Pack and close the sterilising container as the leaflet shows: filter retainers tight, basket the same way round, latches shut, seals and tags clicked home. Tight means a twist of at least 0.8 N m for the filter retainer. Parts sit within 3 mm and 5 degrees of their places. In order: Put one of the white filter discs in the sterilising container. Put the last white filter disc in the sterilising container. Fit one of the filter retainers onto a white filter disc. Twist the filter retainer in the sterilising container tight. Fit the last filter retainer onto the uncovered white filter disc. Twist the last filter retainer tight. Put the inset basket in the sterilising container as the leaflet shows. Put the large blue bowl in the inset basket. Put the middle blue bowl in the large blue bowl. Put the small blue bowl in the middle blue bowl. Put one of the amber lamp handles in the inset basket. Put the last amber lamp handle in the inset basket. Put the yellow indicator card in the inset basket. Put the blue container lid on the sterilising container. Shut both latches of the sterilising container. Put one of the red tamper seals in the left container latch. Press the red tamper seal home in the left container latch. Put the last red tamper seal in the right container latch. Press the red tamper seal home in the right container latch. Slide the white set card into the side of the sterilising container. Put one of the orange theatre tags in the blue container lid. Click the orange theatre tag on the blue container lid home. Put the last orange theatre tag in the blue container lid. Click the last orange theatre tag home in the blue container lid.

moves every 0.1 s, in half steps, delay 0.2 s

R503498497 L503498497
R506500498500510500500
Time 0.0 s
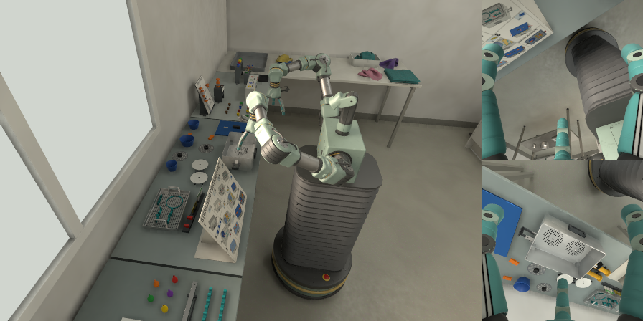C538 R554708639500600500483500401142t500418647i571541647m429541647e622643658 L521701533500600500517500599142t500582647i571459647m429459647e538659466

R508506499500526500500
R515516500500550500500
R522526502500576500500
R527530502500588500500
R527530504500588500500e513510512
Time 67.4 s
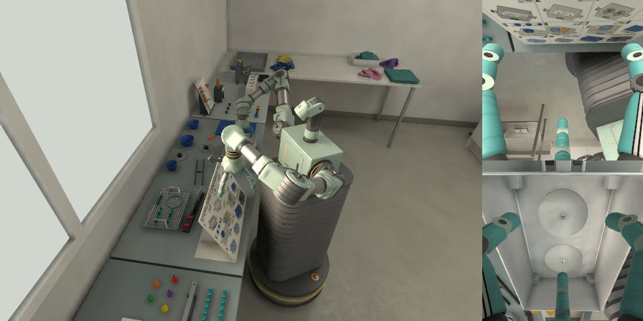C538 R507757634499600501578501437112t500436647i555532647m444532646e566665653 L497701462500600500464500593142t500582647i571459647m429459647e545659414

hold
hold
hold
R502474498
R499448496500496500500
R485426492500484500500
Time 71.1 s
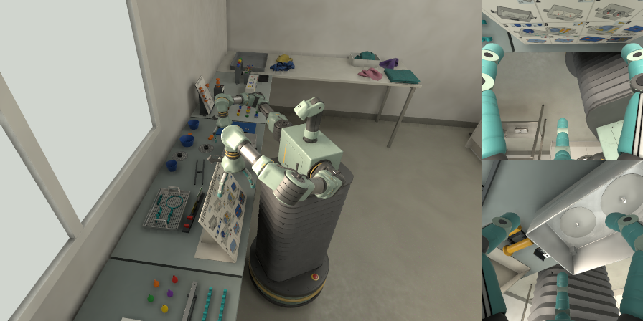C538 R481743608509599488595495531112t500436647i555532647m444532646e530702656 L496701462500600500464500593142t500582647i571459647m429459647e545659414

R474440458509474509500
R478440462509476509500
R483442467509480507500
R488452472507486507500
R493462479507490505500
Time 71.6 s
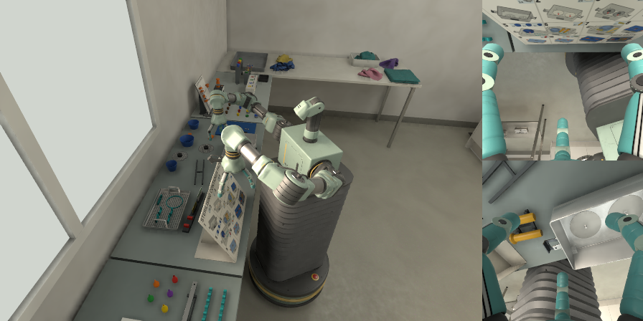C538 R474731598504600495586499551112t500436647i555532647m444532646e515699649 L496701463500600500464500593142t500582647i571459647m429459647e545659414

R496472485505492505500
R499482492
hold
R502494498
hold
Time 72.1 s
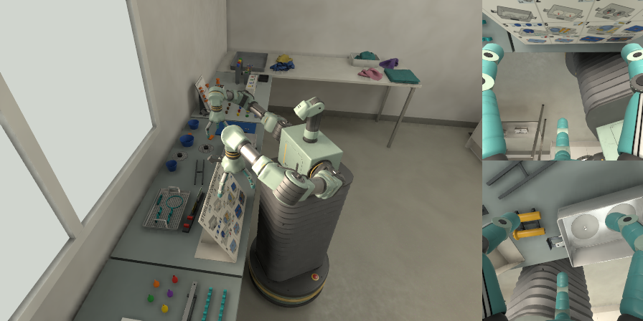C538 R471723594500600500581500558112t500436647i555532647m444532646e510694645 L496701462500600500464500593142t500582647i571459647m429459647e545659414

hold
hold
B497497506
B492489518
B485480534
B479471549
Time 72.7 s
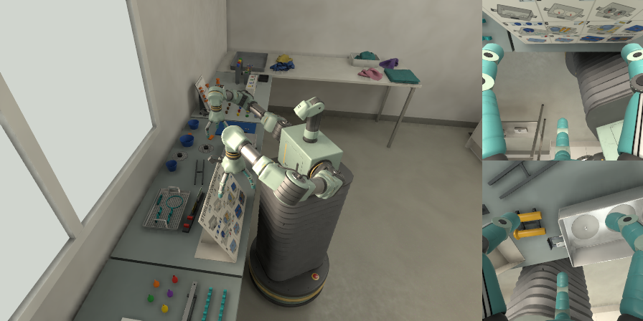C538 R470723593500600500581500559112t500436647i555532647m444532646e509694645 L497701462500600500463500593142t500582647i571459647m429459647e545659414

B475464560
B472459567
B471458569
B472460567
B475464561
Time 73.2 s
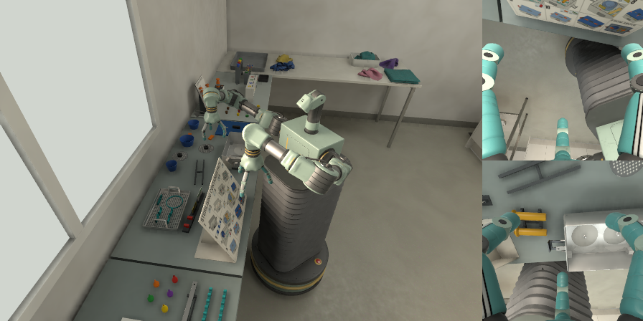C538 R464723589500600500567500575112t500436647i555532647m444532646e492694647 L517700466500600500444500583142t500582647i571459647m429459647e571659427

B479470551
B485479537
B492488521
hold
hold
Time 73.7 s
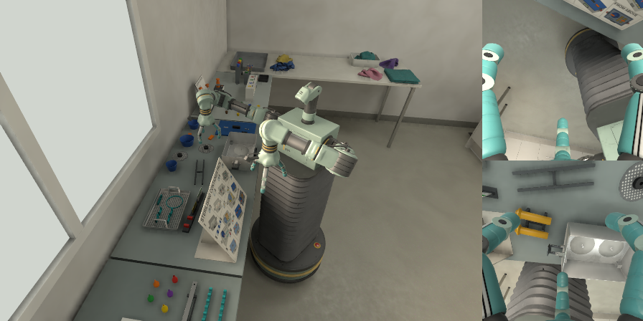C538 R457723583500600500551500586112t500436647i555532647m444532646e472694644 L533701473500600500430500571142t500582647i571459647m429459647e596659446

hold
hold
hold
hold
hold
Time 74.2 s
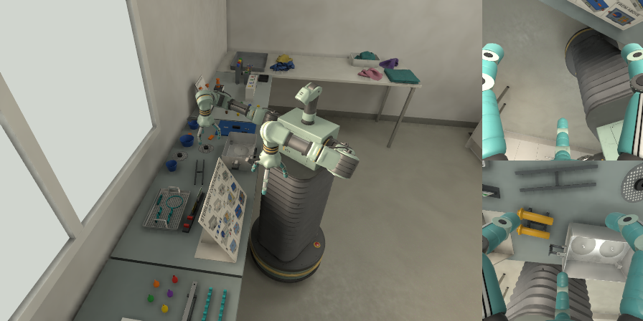C538 R457723582500600500551500586112t500436647i555532647m444532646e471694644 L533701472500600500429500571142t500582647i571459647m429459647e597659447

hold
hold
hold
hold
hold
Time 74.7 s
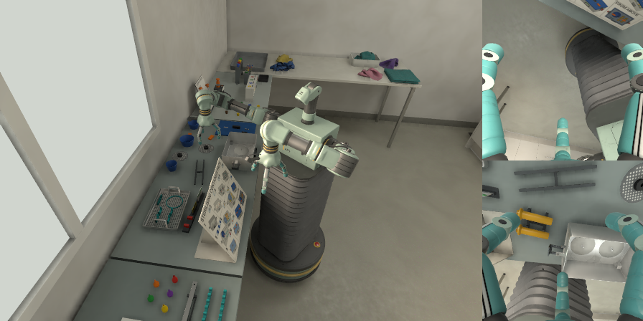C538 R457723582500600500551500586112t500436647i555532647m444532646e471694644 L533701472500600500429500571142t500582647i571459647m429459647e597659447

R485512512500492500500t500507500i493496500m507496500
R465528525501482503500t500511500i490494500m511494500
R438554545501468503500i490494500m511494500
R418570561501458503500t500507500i490494500m511494500
R404582572501452503500t500504500i490494500m511494500
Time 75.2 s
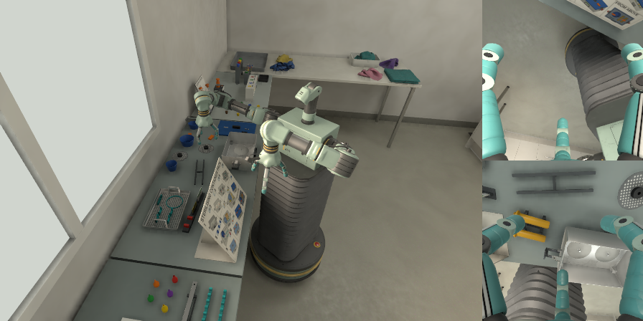C538 R453726585500600500545500589097t500444647i549528647m451528646e472695646 L533701472500600500429500571142t500582647i571459647m429459647e597659447

R400586574501448506500t500504500i490494500m511494500
R398586574501448506500t500506500i490494500m510494500
R398586574503448507500t500510500i491495500m509495500
R398586574503448507500t500512500i496497500m504498500
R399586573503448507500t500512500i496498500m503498500
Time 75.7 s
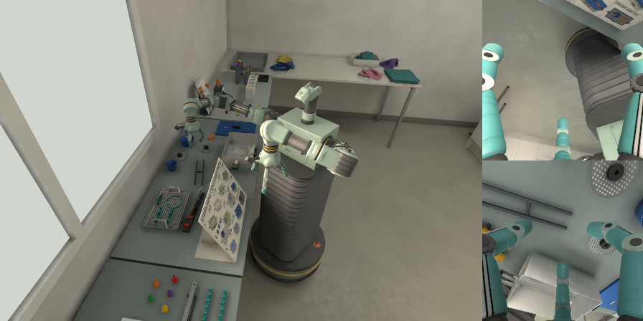C538 R431745600498600500510500599069t500452647i535520647m466520646e476701653 L533701472500600500429500571142t500582647i571459647m429459647e597659447

R404582569503452507500t500505499i492496498m507496498
R410574563503456507500t500503500i498499500m501499500
R430556550502464504500t500506499i494496499m506496499
R451538535502474504500t500513497i487492496m513492496
R475518517501484503500t500501500i502501501m498501501
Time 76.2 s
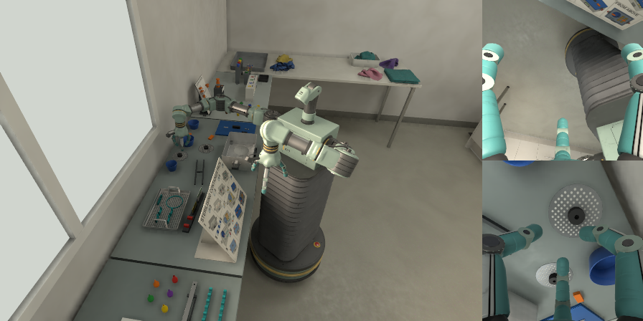C538 R410764615494600501474498597051t500464646i528516646m472516646e475704651 L533701472500600500429500571142t500582647i571459647m429459647e597659447

R490506508
hold
hold
hold
hold
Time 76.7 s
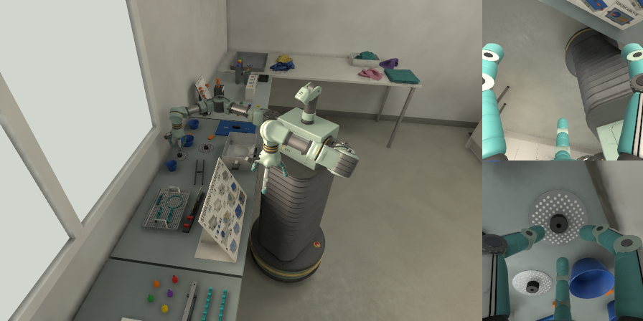C538 R404768619493600501465497594050t500467646i528516647m471516647e473705648 L533701472500600500429500571142t500582647i571459647m429459647e597659447

hold
R504496498
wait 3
R505522496
R506546494
R506560494
R505556496500502500500
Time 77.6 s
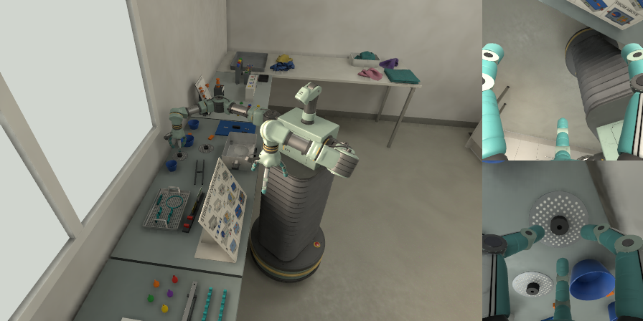C538 R405770618493600501465497594051t500466646i529517647m471517647e473705648 L533701472500600500429500571142t500582647i571459647m429459647e597659447

R503548499
R504538500
R504524500
hold
hold
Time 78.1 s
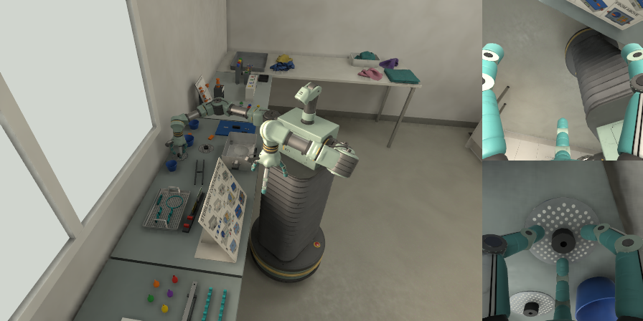C538 R405782618494600501466497594051t500466646i529517647m471517647e472708646 L533701472500600500429500571142t500582647i571459647m429459647e597659447

hold
R502498501
Rt500504500i496498499m503498500
Ri495497499m504498500
Rt500504500i495497500
Rt500504500i496498500m504498500
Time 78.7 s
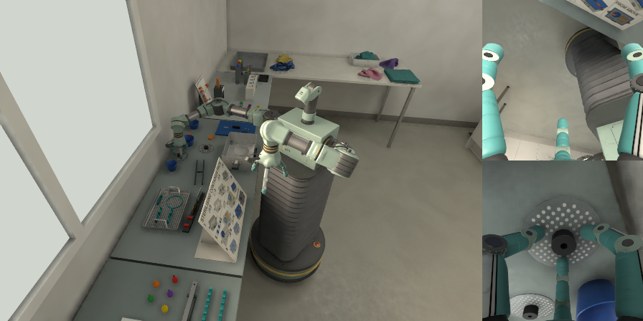C538 R405782618494600501466497594049t500468646i528516647m471516646e472708646 L533701472500600500429500571142t500582647i571459647m429459647e597659447

Rt500504500i496498500m504498500
Rt500504500i496498500
Rt500504500i496498500m504498500
Rt500504500i496498500m504498500
Rt500504500i496497500
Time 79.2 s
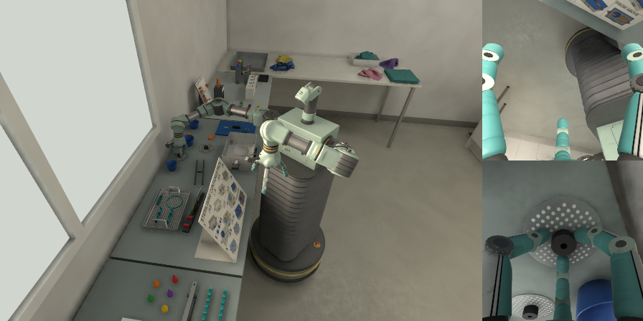C538 R405782618494600501466497594036t500474646i522513646m476514646e472708646 L533701472500600500429500571142t500582647i571459647m429459647e597659447

Rt500504500i501500500m504498500
Rt500504500m503498500
Rt500499500m503498500
Rm501499500
Rt500505498i493496497m505497497
Rt500510496i487492494m511494494
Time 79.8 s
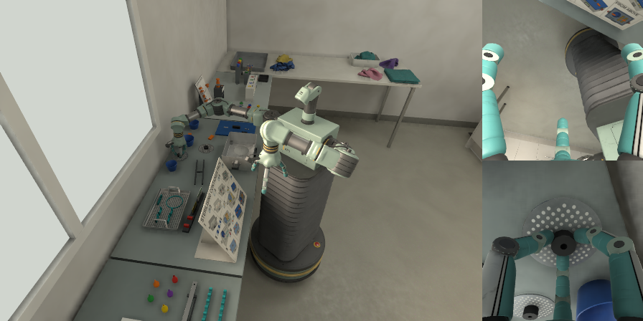C538 R405782618493600501466497594030t500478647i522512647m481511647e472708646 L533701472500600500429500571142t500582647i571459647m429459647e597659447

Rt500508497i490494496m508495496
Rt500508497i490494496m509494496
Rt500509497i489493496m510494496
R503494499i489493495m510493495
R503480499i488493495
R503464499t500509496m511493495
R503442499t500510496i488492494
R507428497502498501500
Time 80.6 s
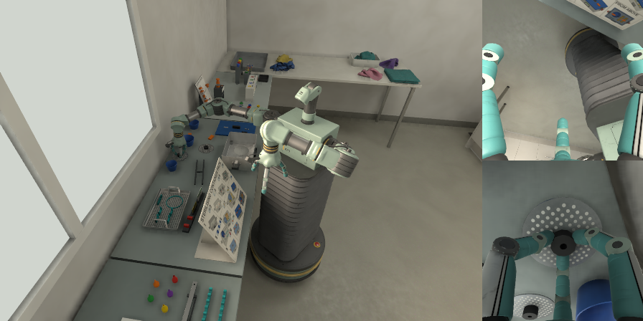C538 R405782618494600501466497594026t500480646i519511646m483510646e472708646 L533701472500600500429500571142t500582647i571459647m429459647e597659447

R522416481502492501500i488492494m512493494
R541410462500484500500t500512495i486491493m513492493
R563418438501476498500t500513494i485491492m514491492
R580430423502468497500
R592440412502464497500m514491493
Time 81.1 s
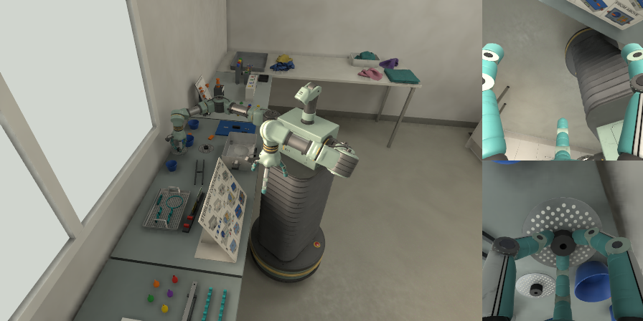C538 R407767615493600501462496592025t500480646i519511646m483510646e474705649 L533701472500600500429500571142t500582647i571459647m429459647e597659447

R594442408502462497500
R594442408502462497500e491482485 Le494502501
R594444408502462497500
R590446415500464496500
R582452424500468496500
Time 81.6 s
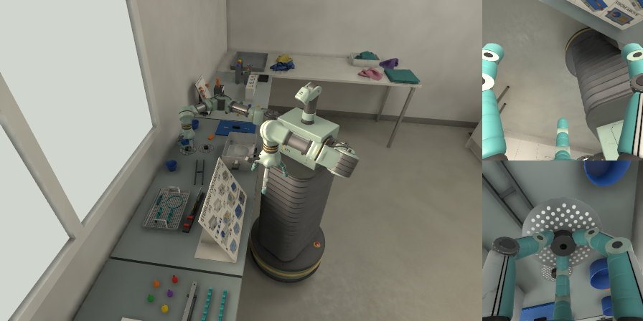C538 R426754597494600501439496579025t500480646i518511646m483510646e474702650 L533701472500600500429500571142t500582647i571459647m429459647e597659447

R564462441499474497500
R546474458501482498500
R527484477
hold
hold
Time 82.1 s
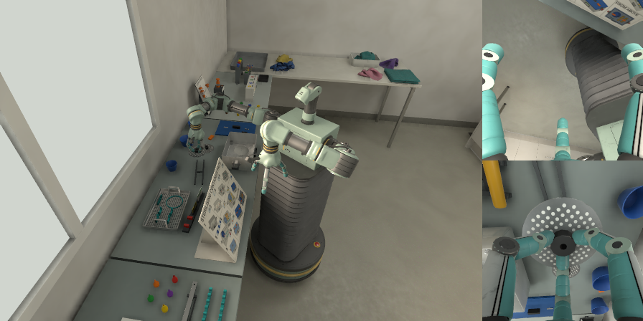C538 R441745581496600501423496564025t500480646i518511646m483510646e471699645 L533701472500600500429500571142t500582647i571459647m429459647e597659447

R503496499498500499500
hold
hold
B499500499
B494497492
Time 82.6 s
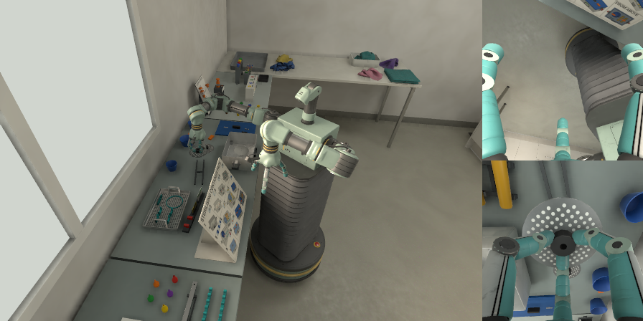C538 R443744580497600501422497563025t500480646i518511646m483510646e471699644 L533701472500600500429500571142t500582647i571459647m429459647e597659447

B484492478
Ri486490493 B471488461
B461484447
B453481438
B449479433
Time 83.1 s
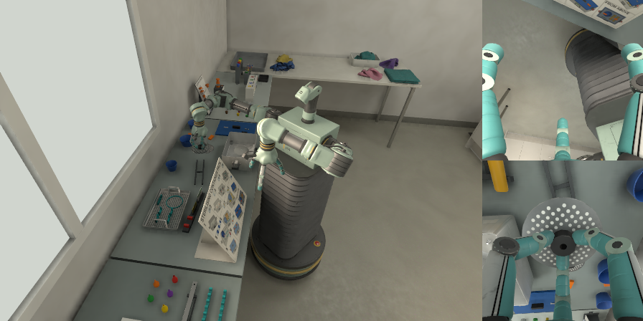C538 R446745594497600502426497567025t500480646i518511646m483510646e479699659 L529702481500600501434500575142t500582647i571459647m429459647e592659454

B448480431
B450481433
B455483439
B463485450
B474489464
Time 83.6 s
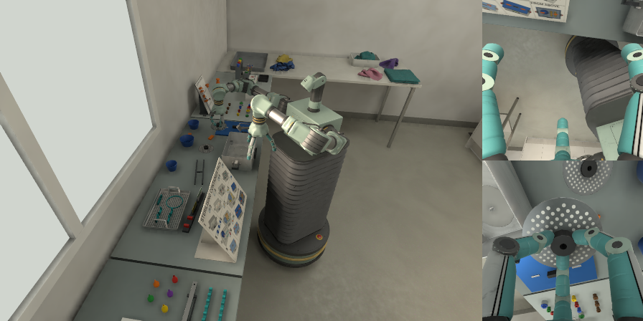C538 R472744658497600501445498584025t500480646i519511646m483510646e518699710 L524701528500600500454501589142t500582647i571459647m429459647e578659484

B485493479
hold
R497498493
hold
hold
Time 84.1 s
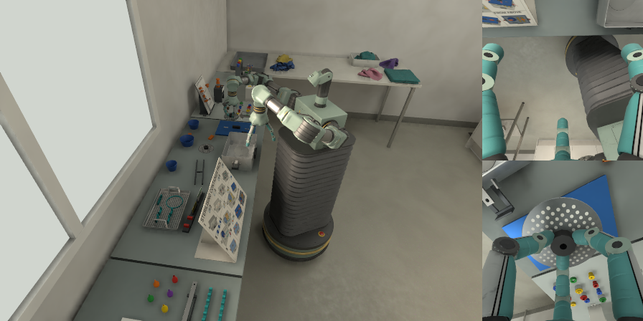C538 R489744684497600501455497589025t500480646i519511646m483510646e540698730 L526701549500600500465500594142t500582647i571459647m429459647e573659499

hold
hold
Rm513490493
hold
hold
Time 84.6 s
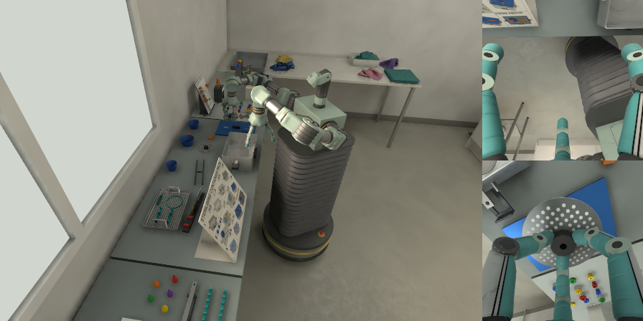C538 R488744684497600502455497589025t500480646i519511646m483510646e540699730 L526701548500600500465500594142t500582647i571459647m429459647e573659499

R509496479500486500500 L502498498
R518496460500468500500
R531496428500442498500
R541496399502422498500
R548498376503406496500
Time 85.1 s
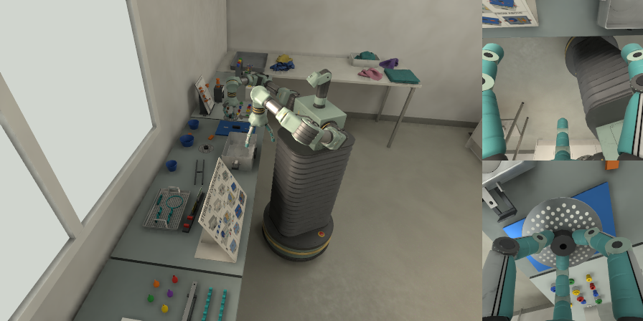C538 R489744681497600501449497586025t500480646i519511646m483510646e539698730 L525701548500600500465500594142t500582647i571459647m429459647e573659499

R552500364501396496500
R552510364501392496500
R551520368499394496500
R545530383499404496500
R538532402498418498500
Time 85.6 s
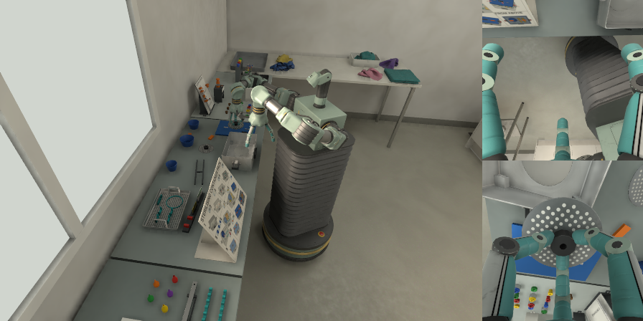C538 R498745655498600501406498533025t500480646i519511646m483510646e527695718 L525701548500600500465500594142t500582647i571459647m429459647e573659499

R530528430498440498500
R521520451498458498500
R512510473498476500500
hold
R505498497
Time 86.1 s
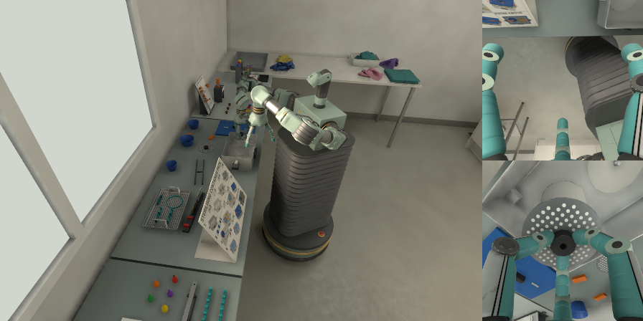C538 R506752635500600501403500476025t500480646i519511646m483510646e516696705 L525701548500600500465500594142t500582647i571459647m429459647e573659499

hold
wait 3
R502498500t499514493m513491493
hold
hold
R506524501
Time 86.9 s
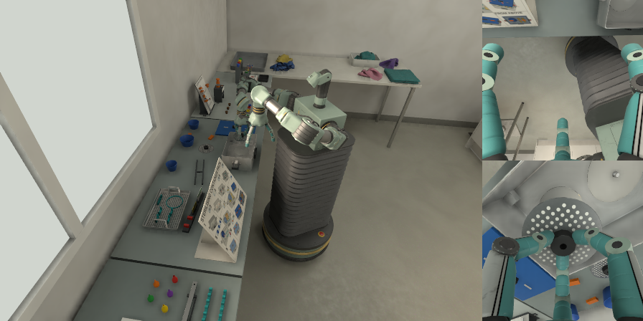C538 R506752634500600500404500472025t500480646i519511646m483510646e515696704 L525701548500600500465500594142t500582647i571459647m429459647e573659499

R508552501
R508588501
R506608501
R504602501
R504582501500500500500
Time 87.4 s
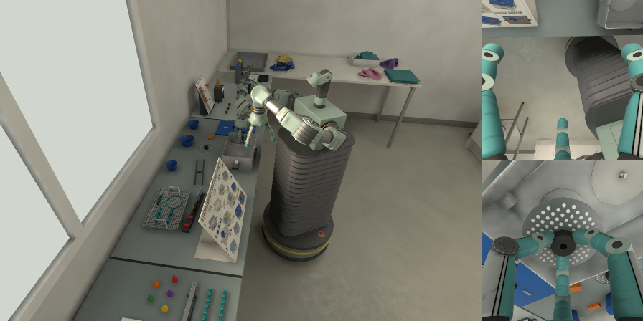C538 R507760634500600500404500472025t500480646i519511646m483510646e515700704 L526701548500600500465500594142t500582647i571459647m429459647e573659499

R502552498
R502534498
R502522498
R502518500
R502510500
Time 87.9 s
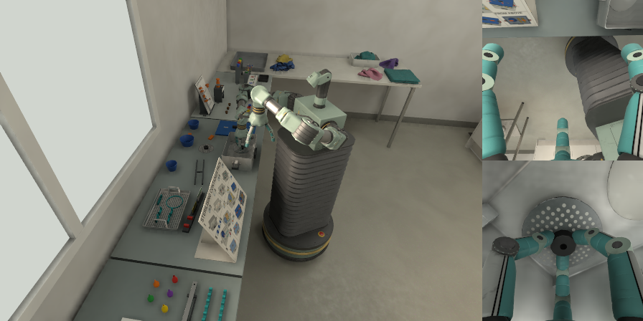C538 R507778634500600500404500472025t500480646i519511646m483510646e515709703 L525701548500600500465500594142t500582647i571459647m429459647e573659499

hold
Rt499514493i487490493
R502500500
hold
R502500500502506500500
R504500503502538500500
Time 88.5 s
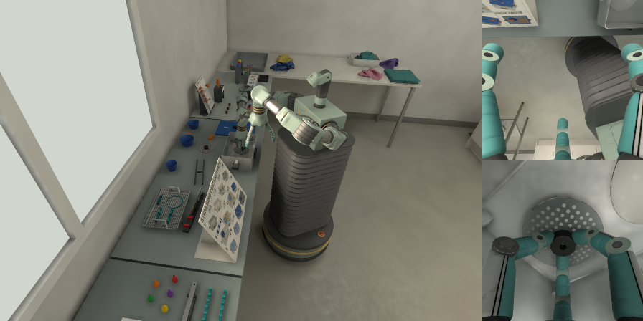C538 R507780634500600500404500472025t500480646i518511646m483510646e515711703 L526701548500600500465500594142t500582647i571459647m429459647e573659499

R504502503502574500500
R504502503500608500500
R504502503500628500500t499514494i486493494m511489493
R504502501500638500500
R504502501502642500500
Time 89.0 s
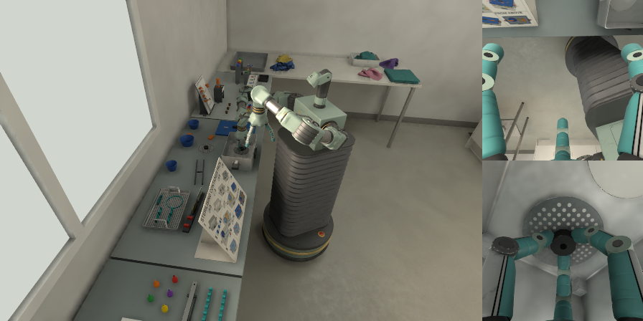C538 R507780635500600500401500516025t500480646i520509646m485511645e515713704 L526701548500600500465500594142t500582647i571459647m429459647e573659499

R504502501502644500500t499514493i485495494m510488493
R504502501500644500500
R504502501500644500500
R504500501500642500500
R504500501500642498500
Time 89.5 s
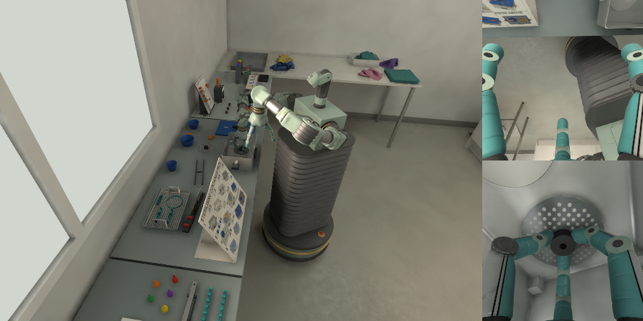C538 R507780634500600500465500594025t500480646i520509645m484511645e517719704 L526701548500600500465500594142t500582647i571459647m429459647e573659499

R504500503500642498500
R502500502502644500500i485496495m510487494
R502500502502644500500
R502500502502644500500
R504502503500644500500
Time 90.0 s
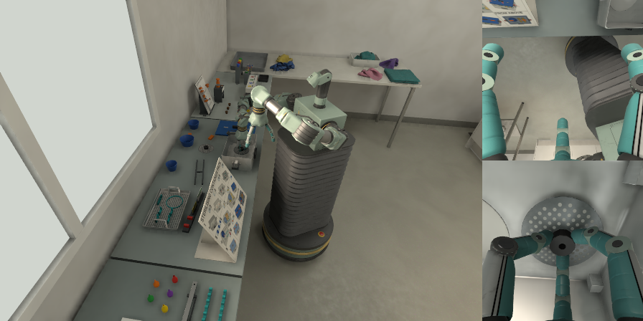C538 R507780634500600500564500577025t500479646i519510645m483509646e518726704 L526701548500600500465500594142t500582647i571459647m429459647e573659499

R504502501500644500500e510546489
R504500501500642500500
R504500501500640500500t499515493i488494495m513489492
R502500502500638500500e506528489
R502500502500638500500e503516494
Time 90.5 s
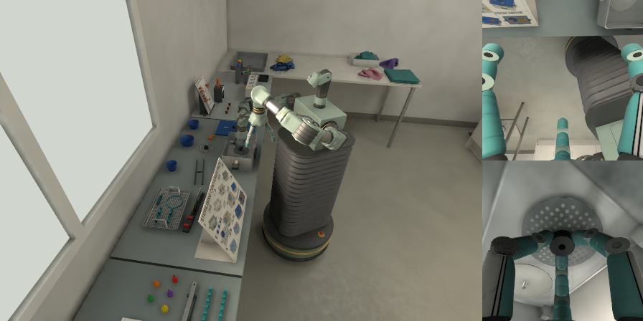C538 R507780634500600500598500483025t500479646i518511646m482509646e520734702 L525701548500600500465500594142t500582647i571459647m429459647e573659499

R502500502500636500500e501506496
R504500503500636500500e500502498
R504500503500636500500e500500498
R504500503500628500500e498492502
R504500503500614498500t499515493i489493495m513489492e495486503
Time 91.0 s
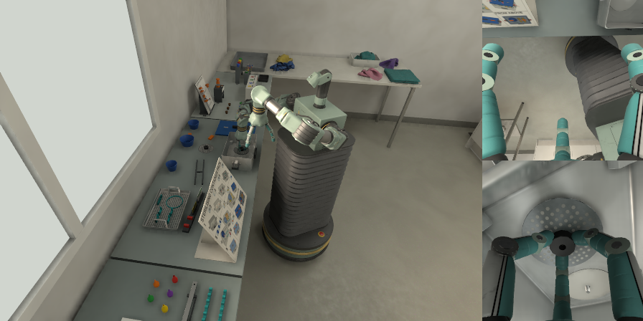C538 R507781634500600500538500407025t500480646i518511646m482509646e520737701 L526701548500600500465500594142t500582647i571459647m429459647e573659499

R504500503500580498500
R504500503500546500500
hold
R504500503502506500500
hold
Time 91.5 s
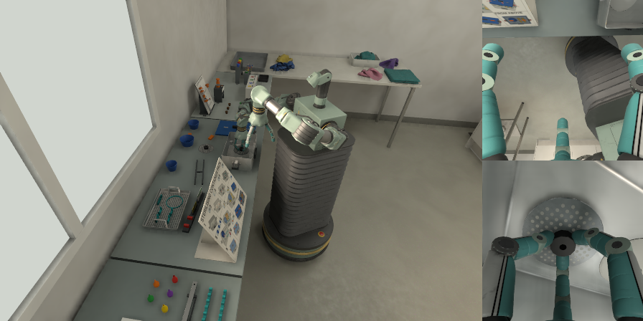C538 R507781634500600500475500403025t500480646i518511646m483510646e520735702 L525701548500600500465500594142t500582647i571459647m429459647e573659499

hold
R506496501t499513494i490494496m512490493
R506494503t500506497i495497498m505495497
R506492503t500499500i501500500m499500500
R506490503500496500500t500498500i501501500m499500500
R506490501500466500500t500497500i502501500m498501500
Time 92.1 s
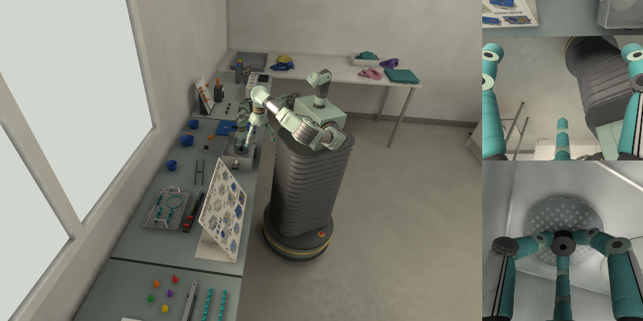C538 R507781634500600500474500403025t500480646i519511646m483511646e520735702 L525701548500600500465500594142t500582647i571459647m429459647e573659499

R504492501500430500500t500496500i503501500m497501500
R504494501500398500500t500490500i509504500m491504499
R502496498500380500500t500482501i516508500m482510499
R502498498500372500500t500479501i518510500m481510500
R502498498500368500500i513507500m487508500
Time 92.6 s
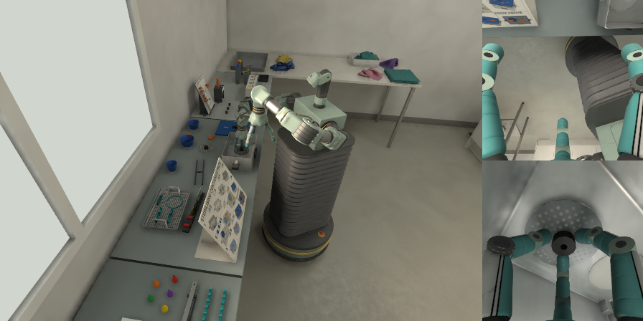C538 R507780635500600500507500400036t500475646i523514646m478513646e519732703 L526701548500600500465500594142t500582647i571459647m429459647e573659499

R502496500500368500500
R502496500500366500500t500497500m498501500
R502496498500366500500 L504498499
R502498498500366500500
R502498498500368500500
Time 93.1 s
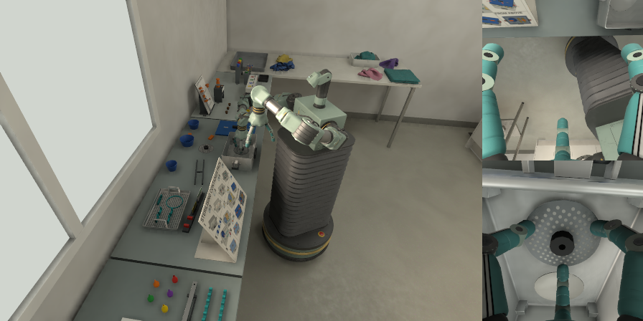C538 R507780635500600500587500451076t500454647i540523646m460523646e518724704 L525701548500600500465500594142t500582647i571459647m429459647e573659499

R504498501500368500500
R502496500500368500500
R502496500500366500500
R502496500500366500500
R502496500500368500500
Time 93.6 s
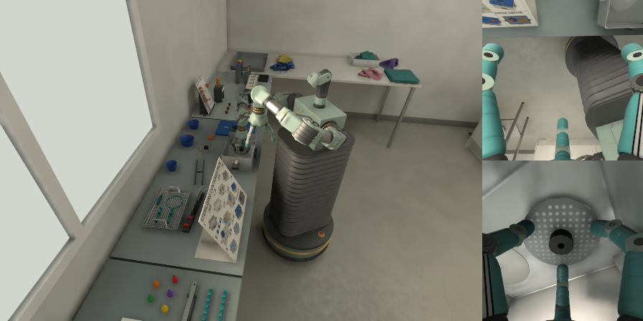C538 R507780635500600500588500547077t500453647i540523646m460523646e516718704 L526701548500600500465500594142t500582647i571459647m429459647e573659499

R502496498500368500500
R502498498500368500500
R502498498500366500500
R502498500500366500500
R502496500500366500500
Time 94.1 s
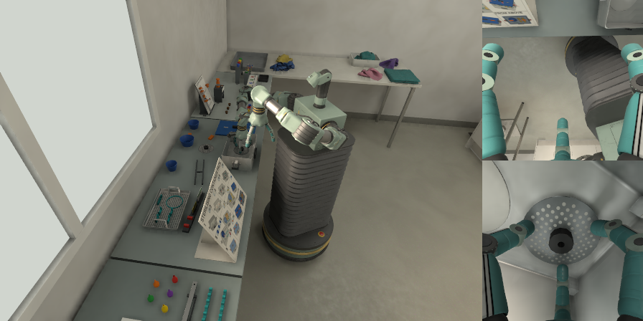C538 R507780635500600500508500600077t500453647i540523646m460523646e515712704 L526701548500600500465500594142t500582647i571459647m429459647e573659499

R504496499500368498500
R504496499500368500500
R502498498500368500500
R502498500500366500500
R502498500500368500500
